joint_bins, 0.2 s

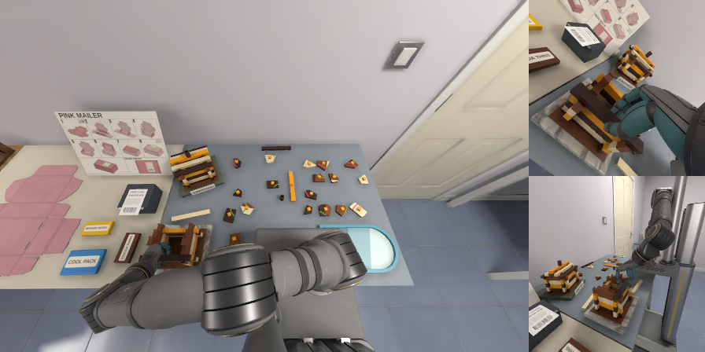R joints -106 42 -7 85 -36 65 119, 82 477 135, 1 1 -100, 100 1 1, 16, tips 13 25 104, 17 54 105, 3 54 105. Torso joints 587. Base. Head 0 58. Camera 7 160 744, 53 0 -85, 0 -100 0

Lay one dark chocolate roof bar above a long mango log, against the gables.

133 128 135 128 123 129 131 3 128 128 128 128 128 128 128 128 128 128 128 128 128 128 128
